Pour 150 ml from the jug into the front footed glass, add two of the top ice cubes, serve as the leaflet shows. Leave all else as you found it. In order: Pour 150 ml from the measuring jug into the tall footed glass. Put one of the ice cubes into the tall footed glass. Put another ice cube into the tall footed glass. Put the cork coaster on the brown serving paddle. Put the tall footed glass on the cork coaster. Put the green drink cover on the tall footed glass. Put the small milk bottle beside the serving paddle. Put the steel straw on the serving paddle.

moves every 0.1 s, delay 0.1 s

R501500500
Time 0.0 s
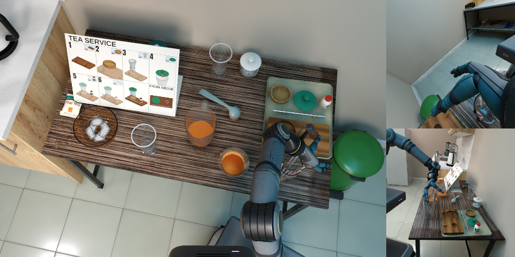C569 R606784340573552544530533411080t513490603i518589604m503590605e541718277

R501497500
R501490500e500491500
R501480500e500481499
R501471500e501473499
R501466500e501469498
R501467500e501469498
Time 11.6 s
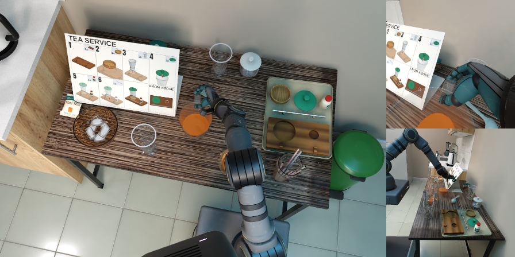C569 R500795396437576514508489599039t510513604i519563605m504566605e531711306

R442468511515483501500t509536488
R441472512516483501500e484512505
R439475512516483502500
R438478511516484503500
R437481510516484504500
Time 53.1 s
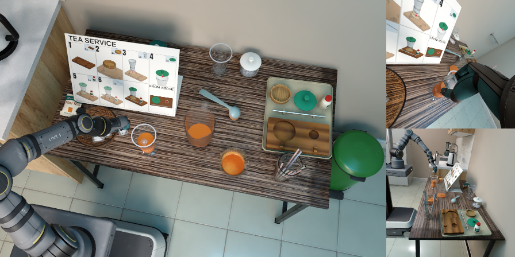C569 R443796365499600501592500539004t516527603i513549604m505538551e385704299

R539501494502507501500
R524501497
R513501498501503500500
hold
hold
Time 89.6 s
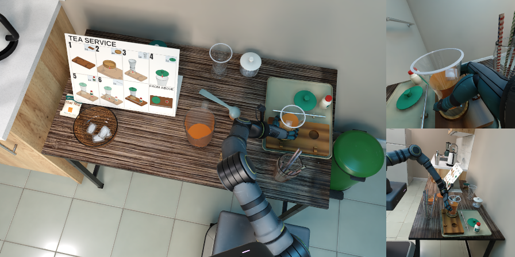C569 R586816377554556563575502434072t513497604i518582605m504582605e528735310

R470470477499497501500
R463465481498495501500
R456460488498492502500
R452455497497489503500e498463468
R453453511497484504500
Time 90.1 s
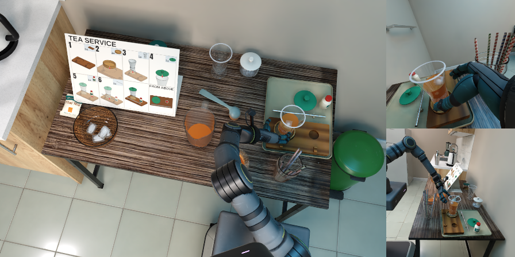C569 R573804370549557565579502438072t513497604i518582605m504582605e525721299

R457453524497481503500
R466459536498479503500
R475467542499480502500
R484476539499483501500
R489483532500486501500
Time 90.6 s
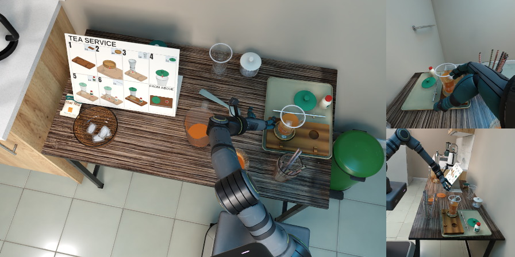C569 R558789380530561573591504459072t513497604i518582605m504582605e528714294

R494490521
hold
hold
hold
hold
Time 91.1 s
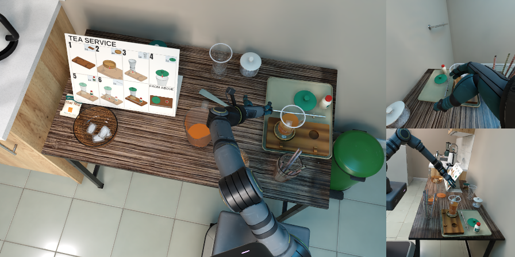C569 R556785387523562575595505468072t513497604i518582605m504582605e529713295

hold
Rm500499500
Rt500498500i499502500m500488498
Rt500495500i497505500m500466485
Rt500494499i496506499m501460470
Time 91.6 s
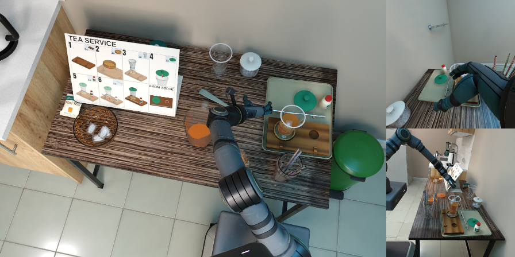C569 R556785387523561576595505468070t513496604i517583605m504575604e529713295

Rt500495499i496505499m502469461
Rt500497499
hold
Rm500499495
hold
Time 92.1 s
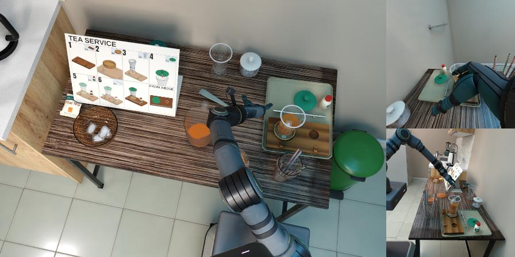C569 R556785387523561576595505468060t513490603i513589604m505537564e529713295

B500499500
B500493500
B500482500
B501469500
B501458500
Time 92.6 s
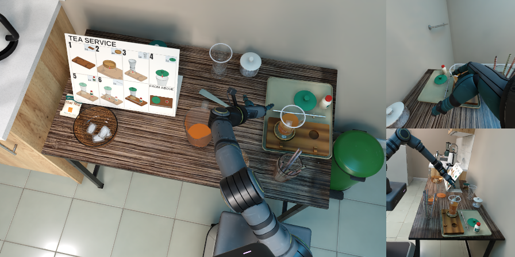C569 R560786386523561575595504468060t513490603i513589604m505537562e535713293

B501448500
B501440500
B502434500
B502430500
B502428500
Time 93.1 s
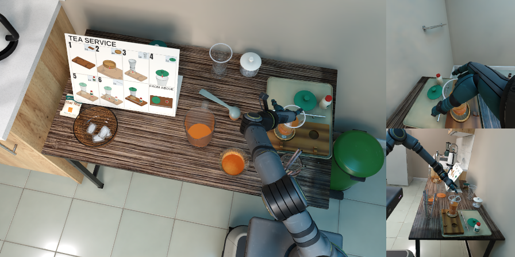C569 R588785381523561576595505468060t513490603i513589604m505537562e565713288

B501428500
B501431500
B501436501
B501443501
B501452500
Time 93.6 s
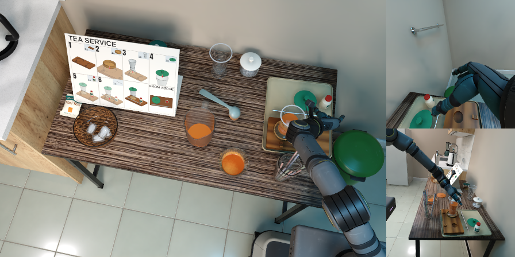C569 R621785375522561576595505468060t513490603i513589604m505537562e597713282

B501462500
B501473500
B500485500
hold
hold
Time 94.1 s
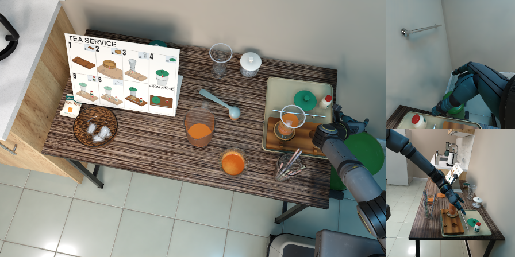C569 R636785372522562576595505468060t513490603i513589604m505537562e609713279

hold
hold
hold
hold
hold
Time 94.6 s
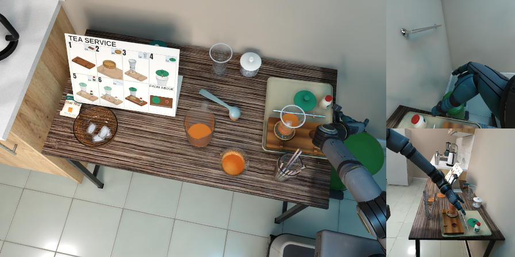C569 R636785372523561576595505468060t513490603i513589604m505537562e609713279

hold
hold
hold
hold
hold
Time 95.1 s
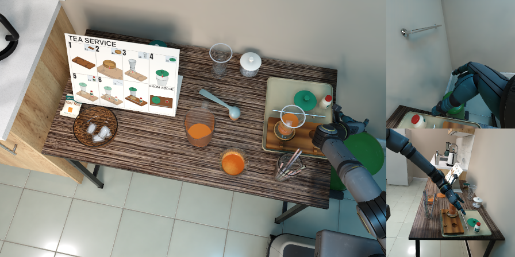C569 R636785372523561576595505468060t513490603i513589604m505537562e609713279

hold
hold
hold
hold
hold
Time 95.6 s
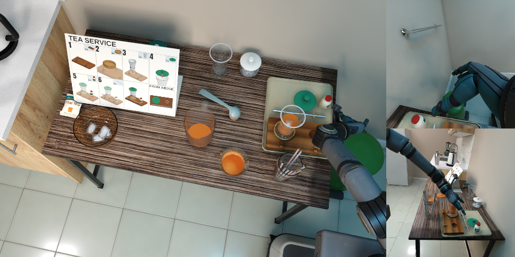C569 R636785372523561576595505468060t513490603i513589604m505537562e609713279

hold
hold
hold
hold
hold
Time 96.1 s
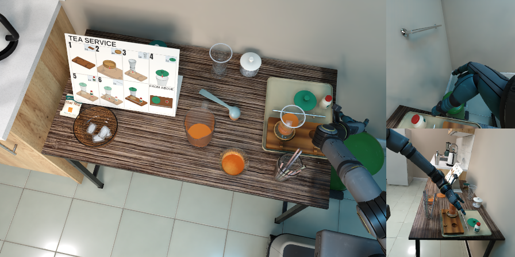C569 R636785372523561576595505468060t513490603i513589604m505537562e609713279

hold
hold
hold
hold
hold
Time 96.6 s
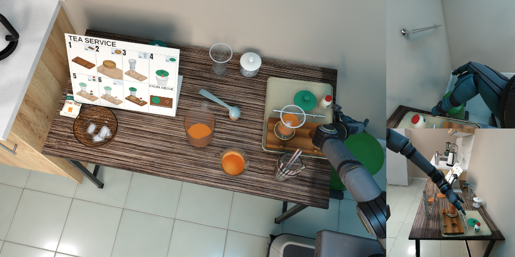C569 R636785372523561576595505468060t513490603i513589604m505537562e609713279

hold
hold
hold
hold
hold
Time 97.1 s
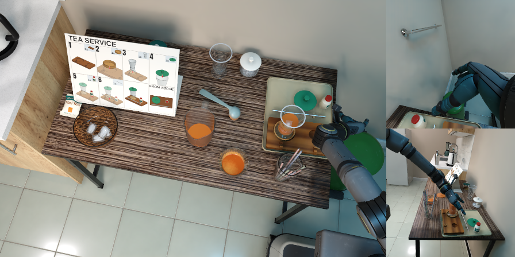C569 R636785372523561576595505468060t513490603i513589604m505537562e609713279

hold
hold
hold
hold
hold
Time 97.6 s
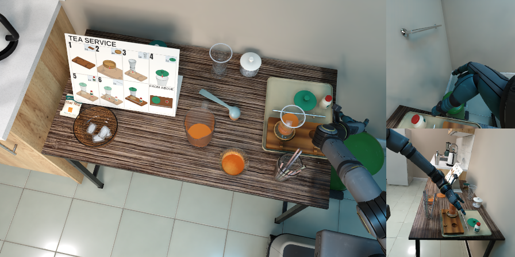C569 R636785372523561576595505468060t513490603i513589604m505537562e609713279

hold
hold
R499501504501497499500t500508502i500493502
R497502509502494498500t500513502i500487502
R494504517503489497500t500516501i500484501
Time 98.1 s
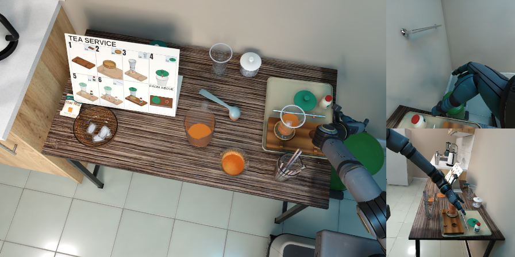C569 R635786372522561576595504469055t513493604i513586605m505537562e608714280

R491505523505485496500i500488500
R489507528506481496500t500509500i500490500
R487508531506479496500t500510500i500489500
R485509533505477496500t500504500i500497500
R484511534504476496500t501512499i501491499m500500498
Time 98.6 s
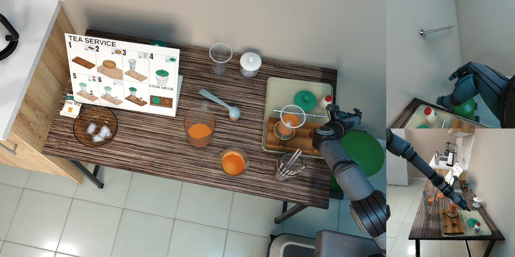C569 R631788382509555583599500489027t513511605i513566606m505537562e605719282

R483513535503476497500t500501500i500497500m500500501
R482516536502475499500t500503500m500500501e488527510
R481521539501475501500t500506499i500492499m500500501e488534514
R481528541500476502500t500501500i499500500e489542517
R481538541499479504500i500501500e494550522
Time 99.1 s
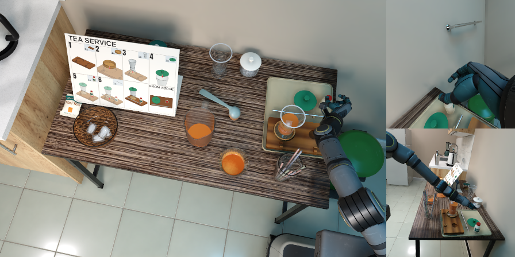C569 R623793396484552584598498520016t513518604i513559605m505537563e601729286

R484548539498483506500e501556526
R487553533498488507500i500502500e507555525
R491552527498493507500
R494544520499497506500
R496534514500499505500
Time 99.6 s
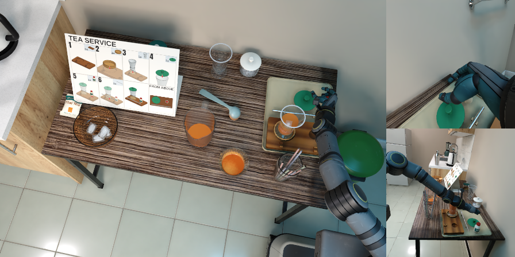C569 R617811409465552578592505538020t513517605i513562605m505537562e604748295

R498521509
hold
hold
hold
R501500500
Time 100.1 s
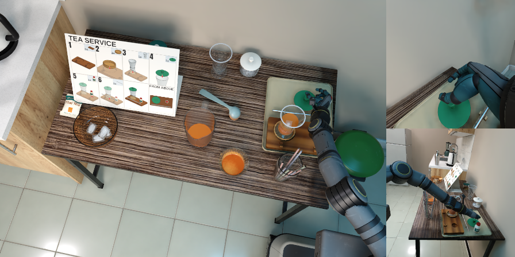C569 R616818412463551578592508538020t513517605i513562605m505537562e606752298

hold
hold
hold
hold
Re509492505
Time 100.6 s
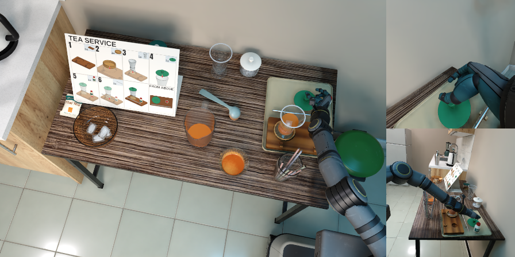C569 R616818412463551578592508538020t513517605i513562605m505537562e606753298

Re515487507
Re522484512
Re523485511
R500499500e526486511
Re522490509
